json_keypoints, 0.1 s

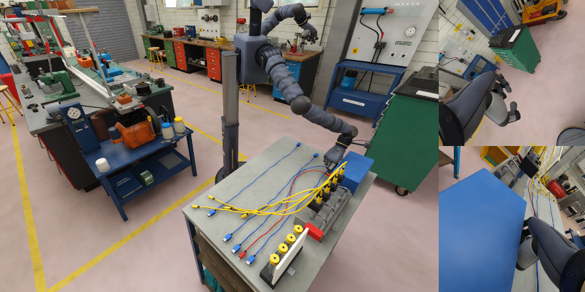R 302 -648 31, 0 0 -100, -88 -47 0, 0, tips 18 38 106, 17 69 110, 6 35 85, -10 43 56, -22 41 51. L 410 -21 546, 0 0 -100, -100 0 0, 13, tips 17 -27 106, 17 -67 107, 6 -43 74, -10 -40 66, -21 -39 60. Base. Camera -421 -1331 807, 13 80 -59, 98 -19 -4
{"right": {"points": [301.9, -647.9, 150.5, 310.9, -642.9, 30.6, 293.3, -652.3, 30.5], "thumb": [17.8, 37.5, 106.3], "index": [17.5, 69.2, 109.8], "middle": [6.1, 35.2, 85.4], "ring": [-10.3, 42.6, 55.7], "little": [-21.8, 41.5, 51.0]}, "left": {"points": [410.3, -20.8, 665.8, 393.7, -20.9, 545.8, 426.8, -20.9, 545.8], "thumb": [17.4, -27.0, 106.3], "index": [17.4, -66.9, 107.3], "middle": [6.1, -43.3, 74.4], "ring": [-9.9, -40.1, 66.2], "little": [-20.9, -39.0, 59.9]}, "base": [0.0, 0.0, 0.000]}

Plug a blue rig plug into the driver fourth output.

{"right": {"points": [302.4, -648.6, 149.6, 314.7, -641.4, 29.6, 289.5, -654.8, 29.6], "thumb": [17.3, 27.0, 105.3], "index": [17.0, 76.2, 108.3], "middle": [6.1, 36.6, 84.4], "ring": [-10.4, 42.8, 57.0], "little": [-21.6, 41.5, 52.5]}, "left": {"points": [410.9, -21.4, 665.6, 394.2, -21.5, 545.6, 427.4, -21.5, 545.6], "thumb": [17.4, -26.8, 106.4], "index": [17.3, -67.0, 107.3], "middle": [6.0, -43.4, 74.5], "ring": [-10.0, -40.1, 66.2], "little": [-21.4, -39.0, 60.3]}, "base": [0.1, 0.0, 0.000]}
